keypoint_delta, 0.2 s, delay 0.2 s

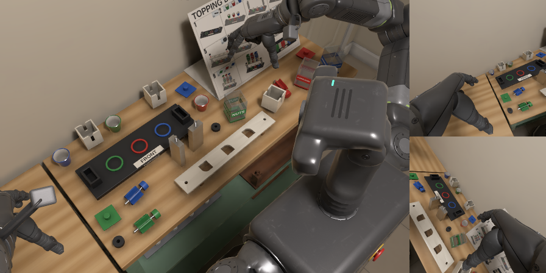R 118 615 661, 0 100 0, -92 0 39, 96, tips 15 -12 123, 24 105 124, 6 106 125, -10 40 67, -21 39 60. L -283 558 208, 17 96 20, 71 2 -71, 96, tips 15 12 123, 24 -105 124, 6 -106 125, -10 -40 66, -22 -39 60. Base. Camera 905, -1 83 56, 100 1 0

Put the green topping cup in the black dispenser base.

R500500500t500500500i500500500m499500500r500500500l500500500 L493546537514491501531493516t500500500i500500500m500500500r500500501l501500501 B500500500
